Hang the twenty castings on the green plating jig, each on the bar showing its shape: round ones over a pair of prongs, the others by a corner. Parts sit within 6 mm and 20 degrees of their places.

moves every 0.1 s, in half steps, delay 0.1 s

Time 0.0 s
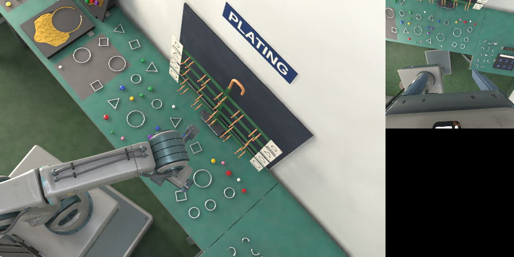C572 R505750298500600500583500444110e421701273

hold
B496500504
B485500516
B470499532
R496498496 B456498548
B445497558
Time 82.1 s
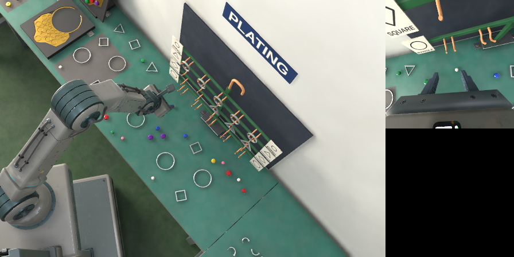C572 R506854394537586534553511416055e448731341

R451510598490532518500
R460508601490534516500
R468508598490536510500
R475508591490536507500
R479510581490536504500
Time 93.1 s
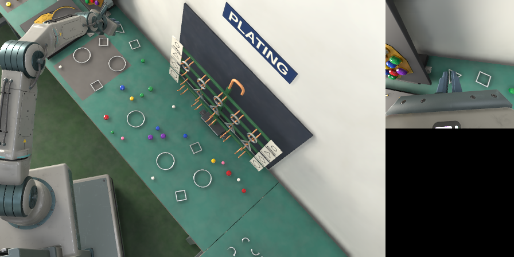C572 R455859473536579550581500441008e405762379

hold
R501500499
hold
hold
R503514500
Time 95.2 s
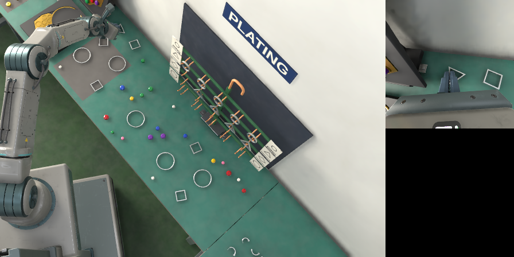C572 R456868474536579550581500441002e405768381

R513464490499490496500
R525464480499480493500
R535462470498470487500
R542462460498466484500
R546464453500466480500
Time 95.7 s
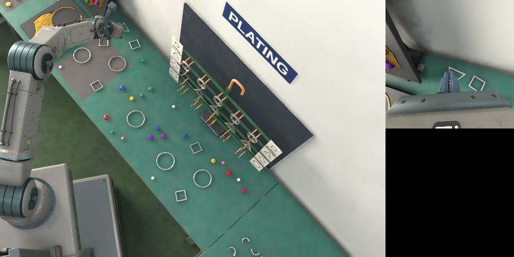C572 R463858467533577556590492458002e414756375

R550464449500466480500
R549466444501466479500
R550464440504466479500
R548466437505468477500
R549464436505470474500e517464469
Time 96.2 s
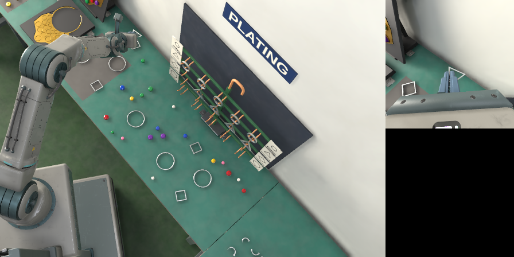C572 R476849453529569566595474486002e427743365

R546464436507472473500
R543464439508474472500
R542464437508476472500
R538462436510478470500
R533462435511478469500
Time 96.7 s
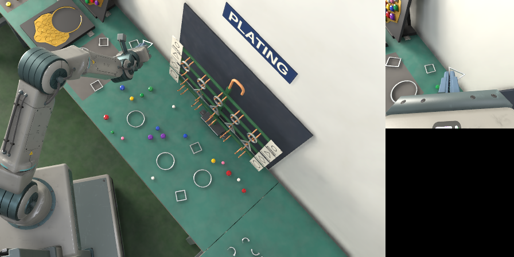C572 R487840436528557577586450505002e427736359

R528460435510480467500
R525460432511480466500
R523458430511482466500
R523458428511484466500
R523456425512484465500
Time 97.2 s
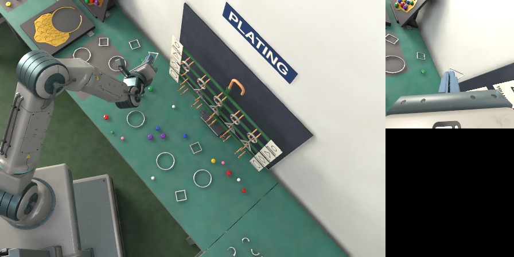C572 R493829418529541587566426513002e429732354

R525456423512484465500
R526458422512486465500
R530460426514486466500
R532462430515486465500
R539466440515486465500
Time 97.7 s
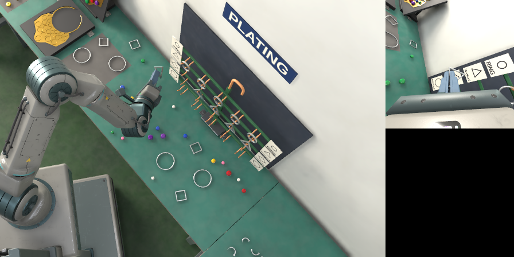C572 R500819398527522594537408511002e437732350

R543468450514488463500
R545474463515488465500
R545478474514488466500
R539486488512490473500
R530490498510492479500
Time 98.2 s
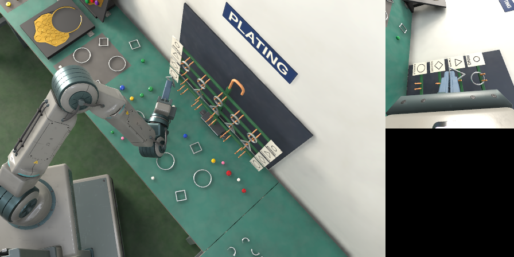C572 R511812389520503598506400502002e449740348

R517496506506496489500
R509498506
R503500503
hold
hold
R509500508501500499500
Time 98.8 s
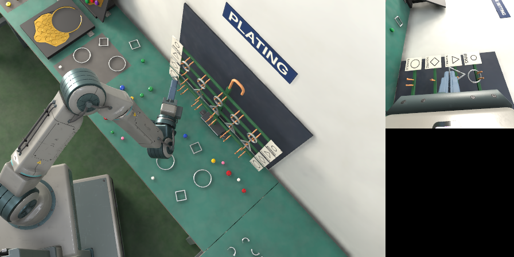C572 R514812390519500598501400500002e451742349

R520502517
R527506521
R527506521
R520512517499502499500
R511516511
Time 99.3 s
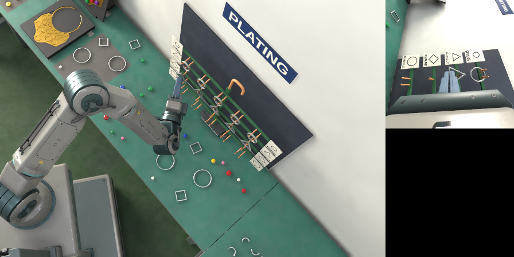C572 R519813394519499598500400499002e454746350

R503514506
R501510501
R500508500
hold
hold
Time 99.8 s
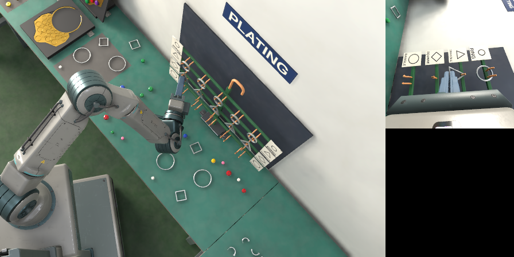C572 R520816395520499598500400499002e455748351

hold
R499500501499498501510
R499500501499498501507
R500500500500500500500
hold
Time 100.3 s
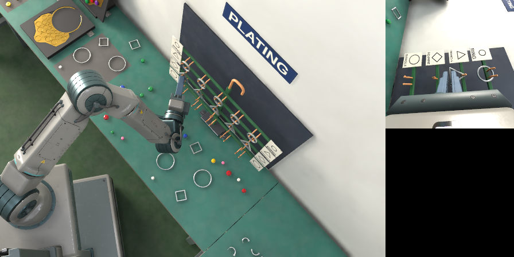C572 R520816395519500598500400500008e455748351

hold
hold
R497498483
R493500470
R480506469496508507500
R464514479490514516540
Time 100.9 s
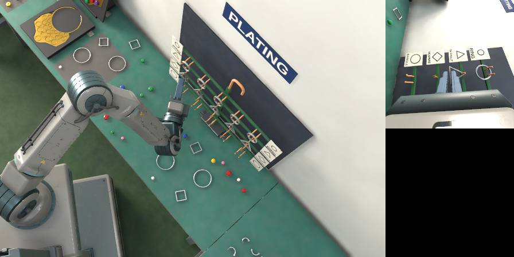C572 R519816391520500598501400500008e454746350

R449522492485518521540e449460512
R442528502482522527540
R439534516480522528513
R437538527480522528500
R438542540479520527500
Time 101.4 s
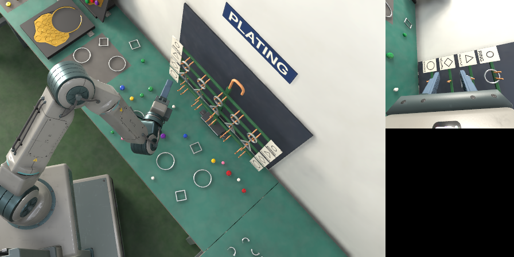C572 R505823391535520592524404512050e439736352

R438542551479520527500
R441542560478520528500
R440544567478520528500
R443544573478520528500
R443544575478518528500
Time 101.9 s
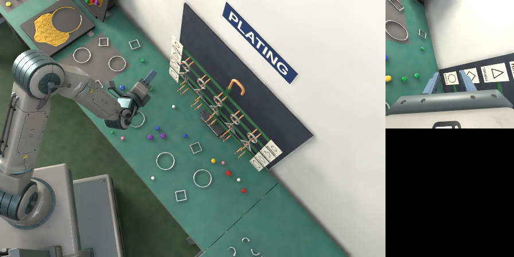C572 R489834406542545579550416522050e422730356

R441542577478518528500
R441540577476520527500
R438538577476520527500
R438536574476520527500
R441534571476520527500
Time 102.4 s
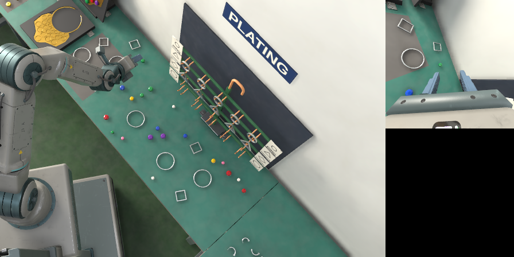C572 R474845427539570560573437525050e412732360

R440532570476520527500
R440530564476522527500
R441528560476522527500
R443526556475520526500
R447524551475518526500
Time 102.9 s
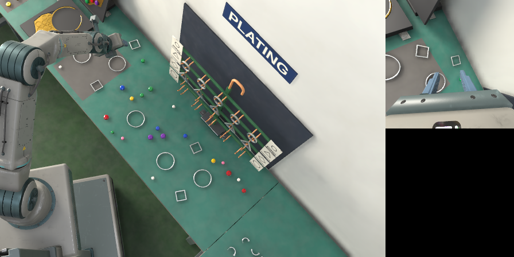C572 R458852444529588537590462520050e414741367

R449522543475518526500
R454522536475518526500
R459520527475516526500
R465520519475514526500
R475518512476510524500
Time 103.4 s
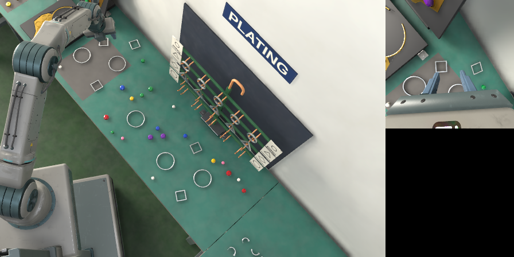C572 R446858455511599512599488511050e418758375

R486518506479508519500
R493514501487504510500
R497510500
hold
hold
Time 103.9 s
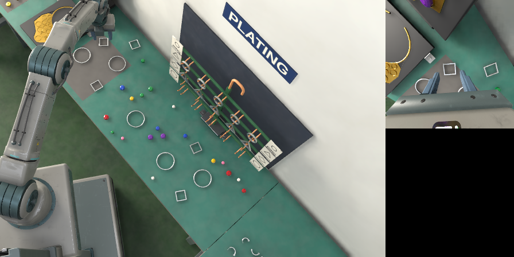C572 R443861456500600500600500507050e421768378

hold
hold
R500514500
R500530500
R500540500
R500536500
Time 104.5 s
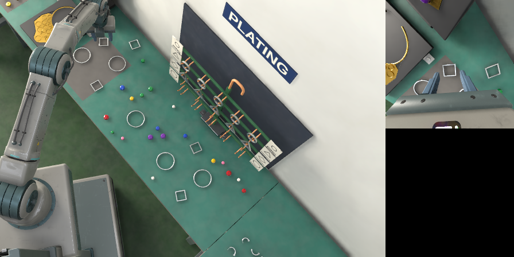C572 R443865456500600500600500507050e421771379

R500526500
R500512503
R500504500
hold
R500500500
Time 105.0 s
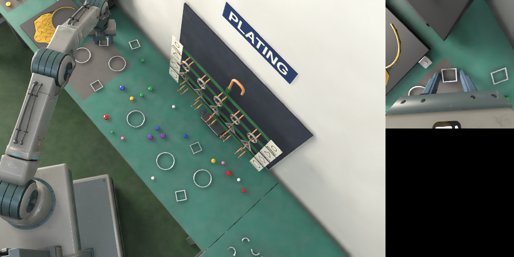C572 R443870456500600500600500507050e421773380

R500500500500500500475
hold
hold
hold
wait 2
R500486500
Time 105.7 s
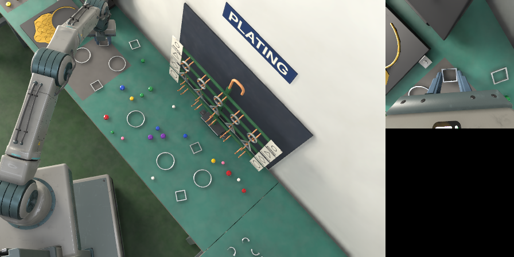C572 R443870456500600500600500507036e422773380

R503472500503500500500
R514464491510500496500
R527464479515500490500
R541464467521500484500
R551464460527500481500
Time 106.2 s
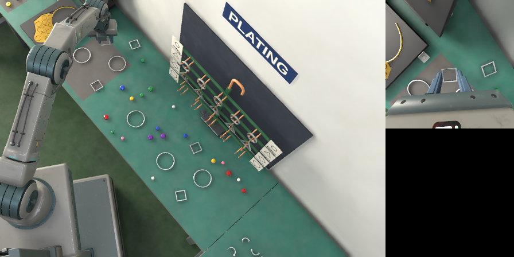C572 R448862452507599510600493507036e421758375

R560468453531500480500
R566470447532500479500
R572472441532502476500
R573472437532502476500
R574472433532502476500
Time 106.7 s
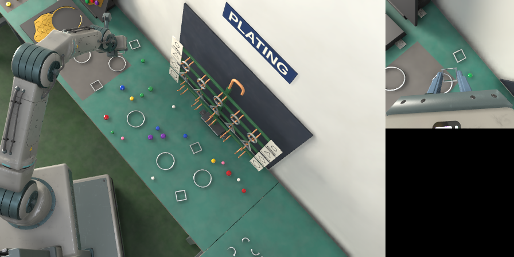C572 R465854438526589537596471501036e421739363

R576470429532502476500
R574468427531502474500
R571466424531502471500
R569466424531504471500e511488483
R566464424529506473500
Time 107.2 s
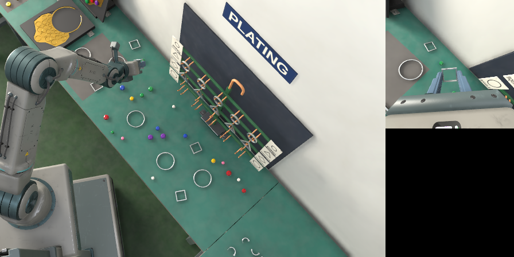C572 R484846418546567558586451488036e423731356

R564462423528506471500
R562460426527508470500
R559460429528508469500
R557460433528508469500
R556462440527508470500
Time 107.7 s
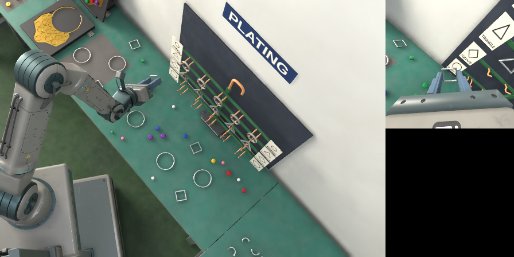C572 R500836399564537568570435469036e429734356

R555464447527510470500
R552468459527510470500
R546472470524510473500
R538478484520508477500
R528486494514504483500
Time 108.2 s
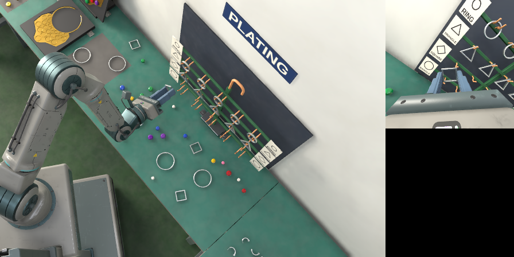C572 R512829389575506566550429450036e438743360

R516494501508502491500
R509498503
hold
R501500501
hold
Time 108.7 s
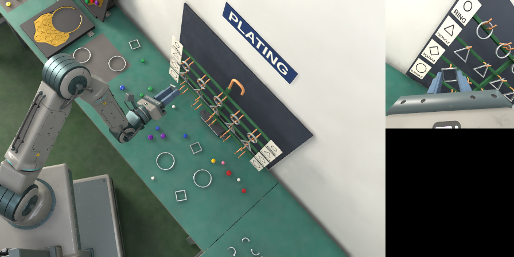C572 R515828389576500566546429447036e439746361

hold
R511500511501498499500
R523498522
R530502527
R524506524
R517514517
